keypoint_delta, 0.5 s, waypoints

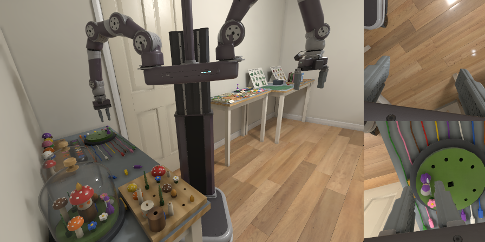R -508 282 980, 0 100 1, -82 0 -57, 30. L 581 141 772, 0 100 0, 100 0 -8, 94. Base. Camera 1199, -3 32 95, 100 8 0

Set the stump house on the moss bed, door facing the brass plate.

R602478333495500508507500494 L500500499500500501500500501 B500500500
